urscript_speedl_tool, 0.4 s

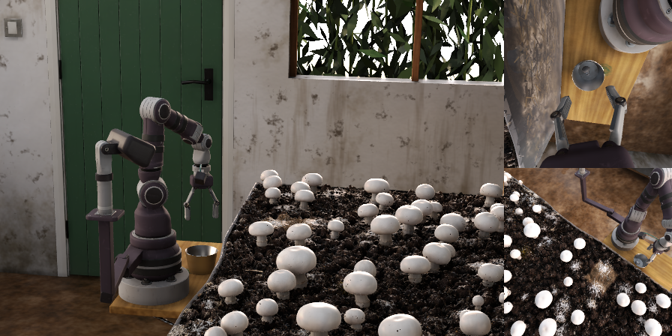R -120 645 2044, 0 100 0, -96 0 -28, 60. Camera 798, 0 25 97, 100 -1 0

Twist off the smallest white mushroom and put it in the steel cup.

halt
